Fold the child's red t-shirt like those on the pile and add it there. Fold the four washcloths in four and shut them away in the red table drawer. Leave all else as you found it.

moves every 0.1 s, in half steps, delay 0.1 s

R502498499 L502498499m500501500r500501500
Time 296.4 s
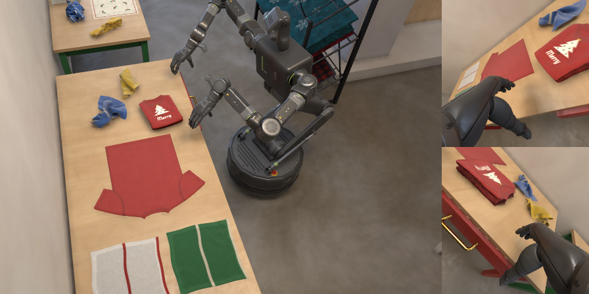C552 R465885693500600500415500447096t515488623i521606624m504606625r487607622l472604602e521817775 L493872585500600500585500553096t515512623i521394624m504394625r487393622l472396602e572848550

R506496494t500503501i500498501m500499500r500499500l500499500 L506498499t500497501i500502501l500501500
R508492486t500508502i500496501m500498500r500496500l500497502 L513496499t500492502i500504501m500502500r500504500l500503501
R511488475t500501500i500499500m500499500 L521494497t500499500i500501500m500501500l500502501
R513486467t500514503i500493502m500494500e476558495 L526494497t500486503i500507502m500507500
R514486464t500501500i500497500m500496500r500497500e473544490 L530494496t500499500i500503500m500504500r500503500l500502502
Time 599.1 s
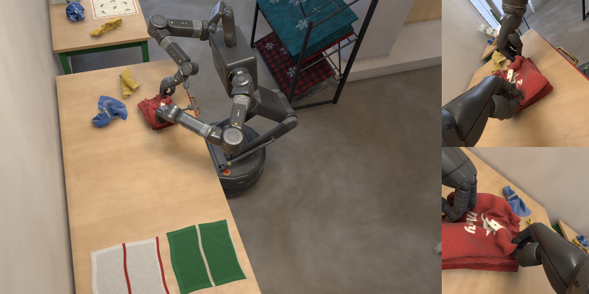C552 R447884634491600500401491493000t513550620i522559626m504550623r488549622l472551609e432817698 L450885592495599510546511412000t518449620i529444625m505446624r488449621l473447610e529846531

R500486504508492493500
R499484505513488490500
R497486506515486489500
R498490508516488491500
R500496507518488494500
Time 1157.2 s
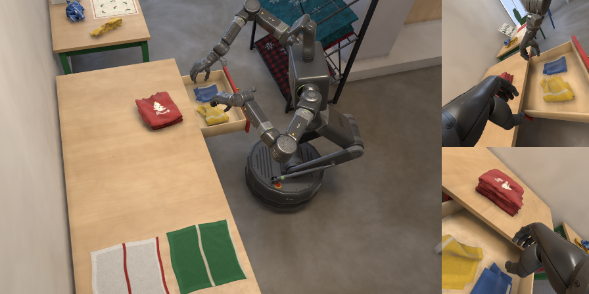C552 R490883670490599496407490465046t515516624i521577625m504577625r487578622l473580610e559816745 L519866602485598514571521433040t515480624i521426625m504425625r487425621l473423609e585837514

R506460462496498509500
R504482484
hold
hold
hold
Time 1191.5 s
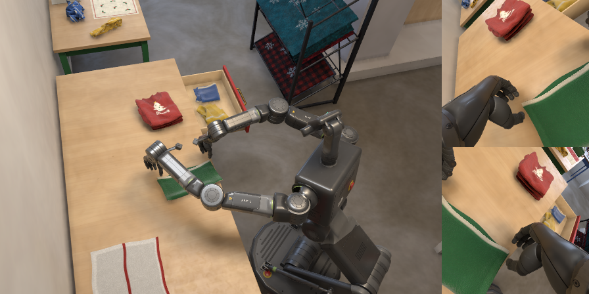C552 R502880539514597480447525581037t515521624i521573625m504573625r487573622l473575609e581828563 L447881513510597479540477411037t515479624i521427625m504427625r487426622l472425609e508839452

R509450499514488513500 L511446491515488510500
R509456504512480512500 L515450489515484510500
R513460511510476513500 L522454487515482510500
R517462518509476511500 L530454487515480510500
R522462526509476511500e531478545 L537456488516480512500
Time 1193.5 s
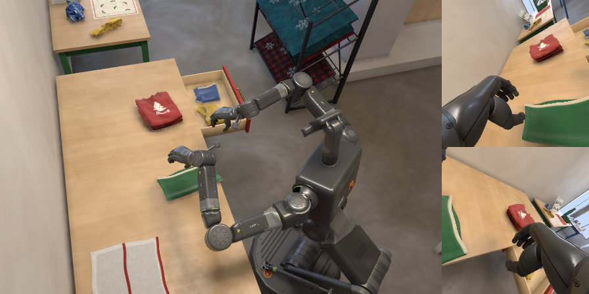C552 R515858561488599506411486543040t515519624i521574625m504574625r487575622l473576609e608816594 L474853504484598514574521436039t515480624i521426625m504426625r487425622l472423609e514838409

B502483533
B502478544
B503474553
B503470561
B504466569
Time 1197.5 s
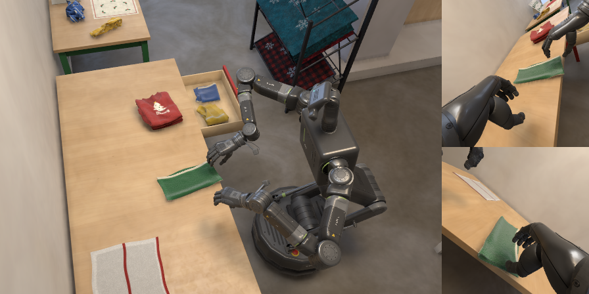C552 R514884526460590481419456461044t515517624i521577625m504577626r488577622l473579609e548837623 L523865463480597513582524448039t515480624i521426625m504426625r487425622l472423609e612844397

hold
hold
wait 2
L500498500
hold
hold
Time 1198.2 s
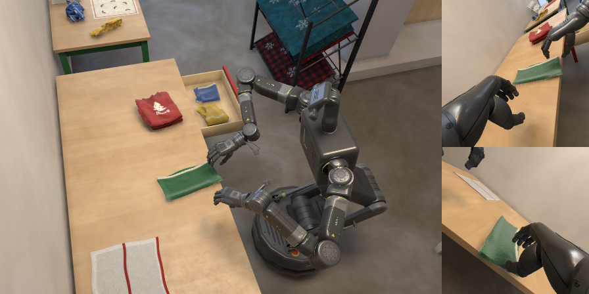C552 R514884526460590481419456461044t515517624i521577625m504577626r488577622l473579609e548838624 L523866463480597513582524448039t515480624i521426625m504426625r487425622l472423609e611844397

hold
R502510503498498501500t500499500
R501522506498498504500
R501530506498500504500
R500528504499500505500r500501500l500501500
R502526503499500505500 L501498502
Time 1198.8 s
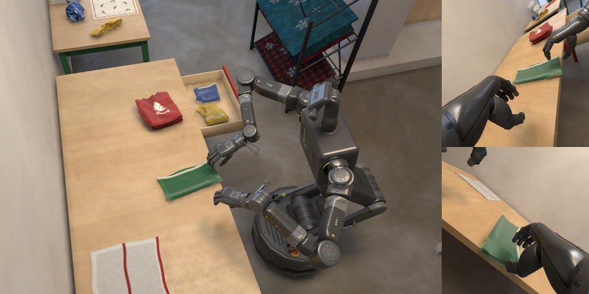C552 R514889527459589479420454461045t515517624i521577625m504577626r488577622l473579609e549842625 L523866463480597513582524448039t515480624i521426625m504426625r487425622l472423609e611845397

R502526503499500505500r500500499l499500500
R501526502e499512498
R498528501499500498500t501501500m500499500r500499500l500499500
R497526499501500497500i500499500
R497524499501500497500t500502500i500498500m500498500r500499501l500499500
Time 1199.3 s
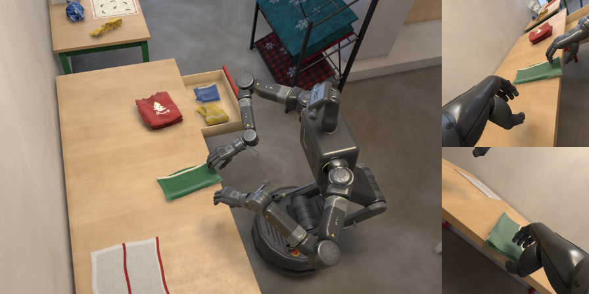C552 R513896527457588479421452461045t515517624i521577625m504576626r488577621l472579609e549846624 L523866463480597513582524448039t515480624i521426625m504426625r487425622l472423609e611845397

R497520499501500497500t500505500r500499500l500499500
R497514499501500497500t500502500i500498500m500498500r500498500l500499500
R500508500498500504500t500503500i500498500r500498500l500498500
R504504502495500512500t501509498i500495499m500496499r500493500l500493500
R507502505493500516500t500501500i500499500m500499500r500496500l500496500
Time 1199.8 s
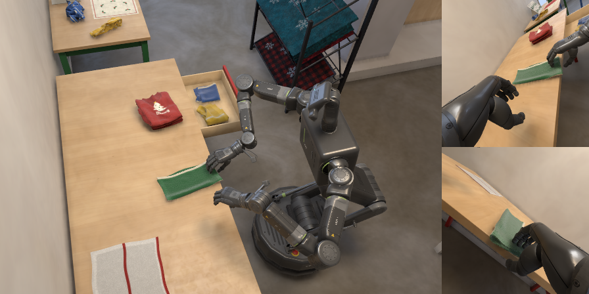C552 R512900527458588479421453461039t515520624i521574625m504574625r488575622l473578609e549848623 L523866463480597513582524448039t515480624i521426625m504426625r487425622l472423609e611845397

R507502505491500517500t500505499i500497499m500497499r500494500l500494500
R508502502491500517500t499498501i500500501m500498500r499500500l500499500
R508502502491500517500t500501500i500499500m500499500r500498500l500497500
R508500502491500517500t500508499i500496500m500498500r500498500e505520501
R509500504491500517500t500503500i500496500m500496500l500498500
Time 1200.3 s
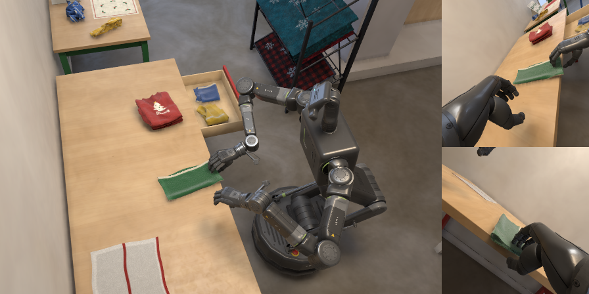C552 R514901527445579473429439465032t515525624i521571625m504572625r487569622l473571609e552856625 L523866463480597513582524448039t515480624i521426625m504426625r487425622l472423609e611845397

R508500502493500516500i500496500m500495500
R508500502493500516500t500499500i500499500m500499500r500497500l500497500
R505498501492500514500t501508498i500496499m500498499r500497500l500496500
R506498503494500513500t500502501i500496500m500495500r500496500l500495500
R506496503494500513500m500496500r500497500
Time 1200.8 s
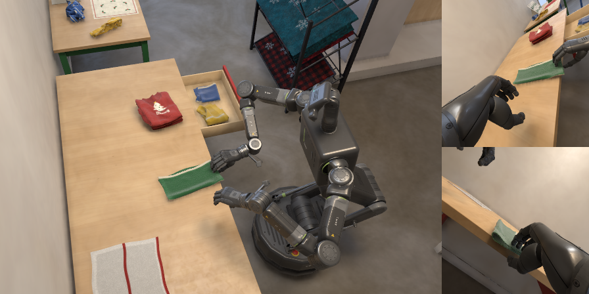C552 R515900527436570468438428469020t516532623i521566625m504567625r488565622l473567609e554860625 L523866463480597513582524448039t515480624i521426625m504426625r487425622l472423609e611845397

R506498503494500513500t499500502i500497501m500496501r500496500l500496500
R506498503494500513500t500503500i500496500m500495500
R506496503494500513500t500505500i500495500m500495500r500495500l500496500
R507496500492500514500t500505500i500494500m500495500e501510495
R507498500494500513500t500505498i500497499m500499499r500496500l500496500
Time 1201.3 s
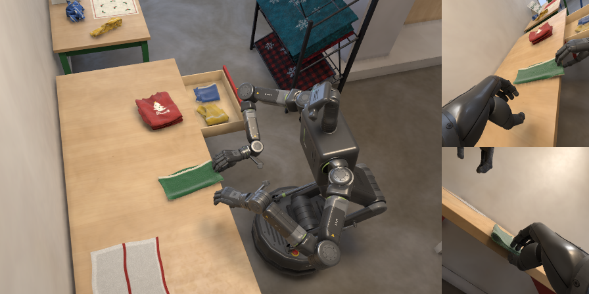C552 R516900528428560465446420473011t515534625i521560625m504560625r488559622l473561609e555864625 L523866463480597513582524448039t515480624i521426625m504426625r487425622l472423609e611845397

R506496503496500509500t500502500i500498500m500498500
R506494503t500504500i500495500m500495500r500495500l500494500
Ri500496500r500495500l500494500
Rt500505500i500494500m500494500r500494500l500494500
Rt500506500i500493499m500493499r500494500l500494500
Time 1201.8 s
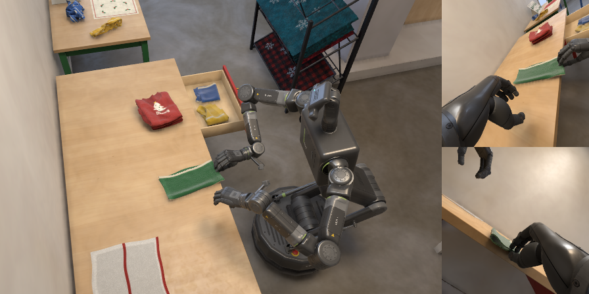C552 R517899528425556463450417475004t515538625i521556626m504556626r488553622l473555610e555865625 L523866463480597513582524448039t515480624i521426625m504426625r487425622l472423609e611845397

Rt500507499i500492499m500493499
Rt500505499i500491498m500492499
Rt500512496i499492497m500495497
Rt501521493i498488496m501493496
Rt502530489i498485494m501491495
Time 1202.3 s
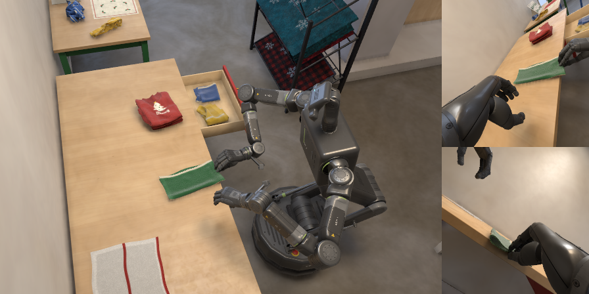C552 R517899528425555463450417475001t515536626i522552626m503553627r487548622l473549610e555865625 L523866463480597513582524448039t515480624i521426625m504426625r487425622l472423609e611845397

hold
hold
hold
R503502501500500500500t501525490i497485494m501492496l500501500
R504502502498500501500t500517494i497490496m501495497r500502500l499503500
R504502502498500504500t499502498i498501499m501503499r500509500l499508500
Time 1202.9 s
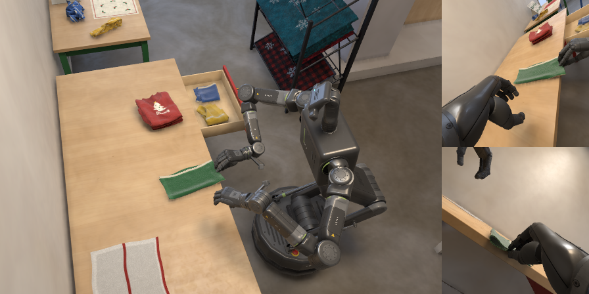C552 R517898528425555463451417476000t516539626i523554627m503552627r488548622l473549610e555865625 L523866463480597513582524448039t515480624i521426625m504426625r487425622l472423609e611845397

R504502502i498498499m501500499r500505500l499505500
R503500501499500503500t499496498i499503498m501505498r500508500l500509500
R503498501498500504500t499500499i499500498m500501499r500502500l501503500
R501498502498500504500t499495499i500506498m500507499r500507500l501506500
Rt500497500i500504500m500504500r500504500
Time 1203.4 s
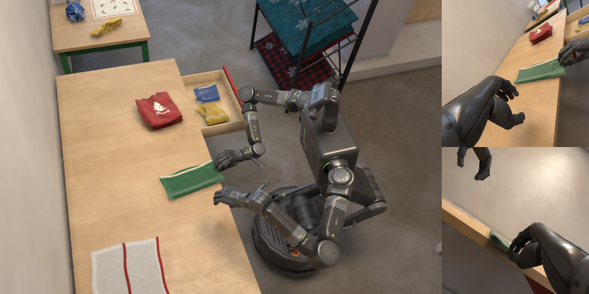C552 R517899528424553462453415477005t515537624i521556625m504557625r488556622l472558610e556866625 L523866463480597513582524448039t515480624i521426625m504426625r487425622l472423609e611845397

R498498501504500495500t500492500i500508500m500508500r500509500l500509500
R496496500508500486500t500496501i500503501m500503501r500504500l500505500
R490494499509500481500t500492500i500507500m500507500r500508500l500508500
R488496495510500478500t500497500i500503500m500502500r500503500l500503500
R488498495510500478500t500493500i500507500m500507500r500507500l500507500
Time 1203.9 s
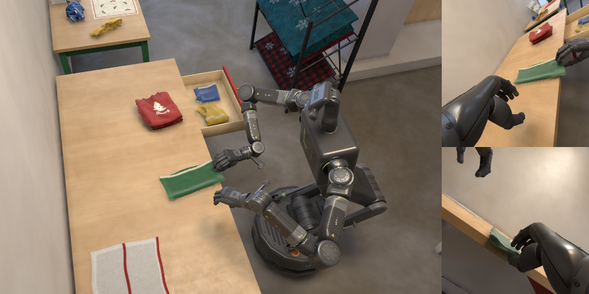C552 R516899528429561465446420473022t515528624i521565625m504566625r487566622l473568610e555863626 L523866463480597513582524448039t515480624i521426625m504426625r487425622l472423609e611845397

R491498496510500478500t500498500i500502500m500502500r500502500l500502500e486468496
R493498500509500481500t500496500i500504500m500504500r500504500l500504500
R497500499509500481500t500499500i500501500m500501500r500501500l500501500
R498502501509500483500
R498502501509500483500t501501500i500499500m500499500r500498500l500498500
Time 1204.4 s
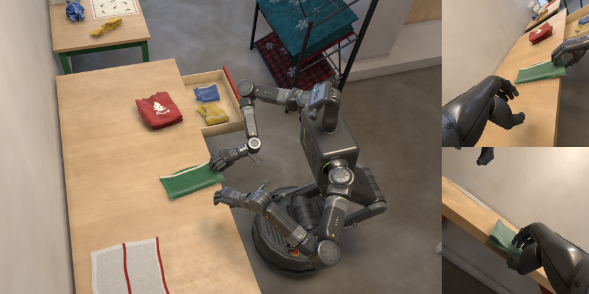C552 R514900527439574470434432468032t514524624i521570625m504570625r487571622l473573610e553857625 L523866463480597513582524448039t515480624i521426625m504426625r487425622l472423609e611844397

R498502501509500483500t501505499
R500502500505500485500t500502500m500498500r500498500l500499500
R503500501501500497500t500503500m500499500r500496500l500496500
R506502503496500509500t501508498i500496499m500498499r500496500
R509504504491500517500t500501500i500497500m500497500r500499500l500498500
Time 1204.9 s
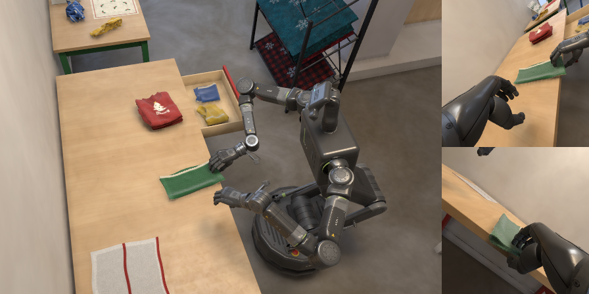C552 R514901527447581474427441465028t515527624i521570625m504570625r487567622l473570610e552855625 L523866463480597513582524448039t515480624i521426625m504426625r487425622l472423609e611844397

R511504503491500519500t500503499i500498500m500498500r500498500l500498499e508526502
R512504505491500519500t499497501i500500501r500499500l499499500e507524500
R512504505491500519500t500500501i500496500m500495500r500498500l499498500
R512504505491500519500t500497501i500498500m500498500
R509504504491500519500t500504499i500497499m500498499r500496499l500497500
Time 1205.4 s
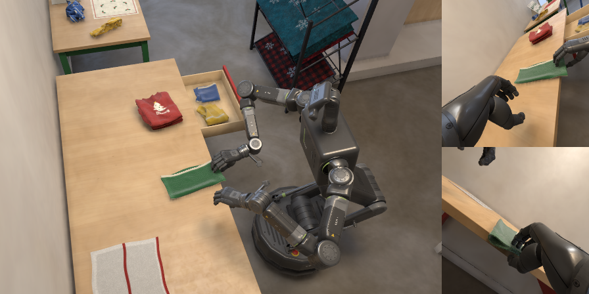C552 R516901527437571469437429469024t515529624i521568626m504568625r487566622l472567609e553860625 L523866463480597513582524448039t515480624i521426625m504426625r487425622l472423609e611845397

R509504504491500519500t500501500i500497500m500497500r500498499l500499500
R508502502491500519500t500502500i500498500m500498500r500496500l500497500
R506500503494500513500t501507498i500495499m500497499
Rt500503501i500495500m500495500r500497500
R503496501t500502501i500495500m500495500l500499500
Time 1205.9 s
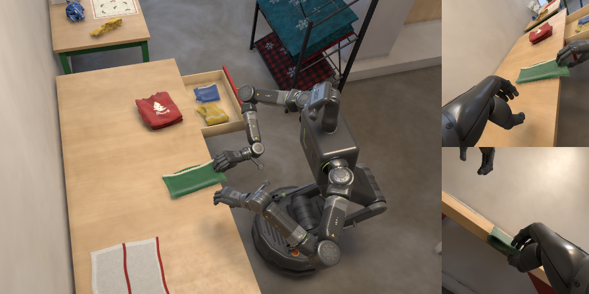C552 R517901528427558464448419474018t515532624i521565625m504565625r487562622l472564609e556866625 L523866463480597513582524448039t515480624i521426625m504426625r487425622l472423609e611845397

R503496501498500501500t499500501i500496500m500495500r500497499l500498500
R503494501t500504499i500496499m500497499r500495500l500495500
R503494501t501513496i500492498m500495498r500495500l500495500
R503494501t502519493i500489496m500494497
R501494502t502517493i500490496m500494498
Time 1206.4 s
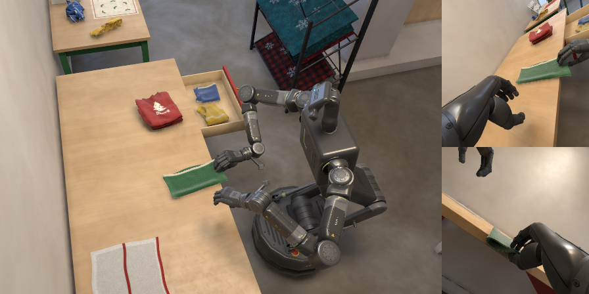C552 R517900528426557464449418475004t516541623i521558625m504560625r487557622l472558610e556866626 L523866463480597513582524448039t515480624i521426625m504426625r487425622l472423609e611845397

R504494502i499490496r500498500l500499500
R505494501
Ri499490497e496494498
Rl500499500
Rt501513494m501495498
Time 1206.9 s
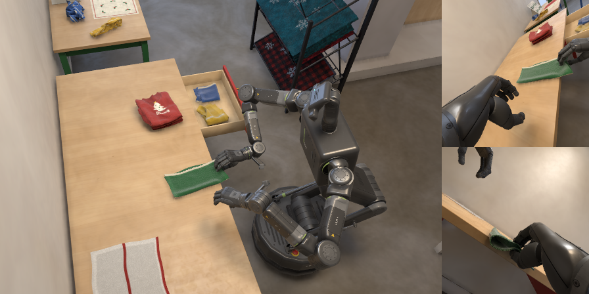C552 R518899528426557464449418475001t516543622i521558625m504558625r487555622l472557609e556865625 L523866463480597513582524448039t515480624i521426625m504426625r487425622l472423609e611844397

R501498502r500499500
Rt501514494i500489496l500499500
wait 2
R506494503
R513490506
R520486511
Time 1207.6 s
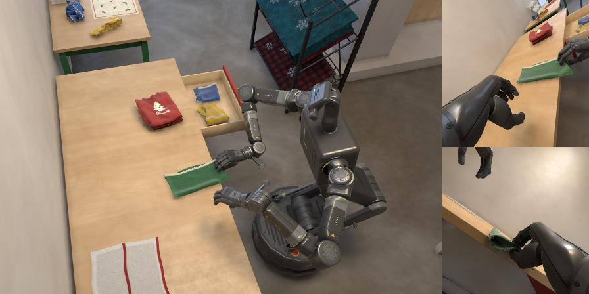C552 R518899528426557464449418475000t516543622i521558625m505558624r487554622l472555609e556865626 L523866463480597513582524448039t515480624i521426625m504426625r487425622l472423609e611845397

R527484514
R531482517
R532482516502500499500
R533482518502500496500e506488515
R536484518505500493500
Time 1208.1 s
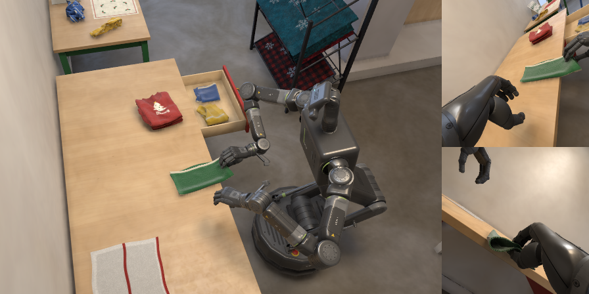C552 R524896531427558464448418475000t516543622i521558625m505557624r487554622l472555609e558864629 L523866463480597513582524448039t515480624i521426625m504426625r487425622l472423609e611844397

R534482515504500491500
R529482513505500488500
R514478508505500485500
R501474502509500483500
R490468494511500480500
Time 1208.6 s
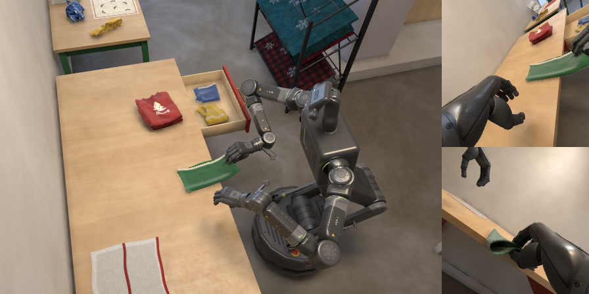C552 R531892535432565466441424472000t516543622i521558625m505557624r487554622l472555609e559861633 L523866463480597513582524448039t515480624i521426625m504426625r487425622l472423609e611844397

R483462491512500477500
R478460490513500474500e473440490
R475462489513500474500e474438487
R474466487514500476500e478442485
R476472486512500477500e482448485
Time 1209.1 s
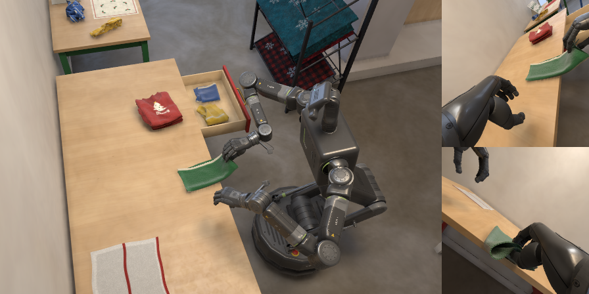C552 R527884533446580474428440465000t516543622i521558625m505557624r487554622l472555609e554849631 L523866463480597513582524448039t515480624i521426625m504426625r487425622l472423609e611845397

R474476487511500475500t501514494
R472480488511500475500
R469480486513500474500
R468482484513500474500
R465484483513500474500
